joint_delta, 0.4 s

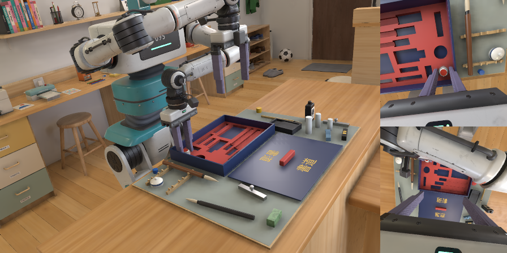R joints 104 10 -84 84 -77 99 -104, 440 8 255, 0 0 -100, 0 100 0, 128. L joints 79 -7 -97 95 78 -85 103, 299 -112 33, 0 0 -100, 0 -100 0, 36. Torso joints 359. Base. Camera 1000 -792 554, -64 66 -41, 75 65 -14

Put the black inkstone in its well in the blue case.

R504536502533507504543500 L517509522514518481500500 B500500500
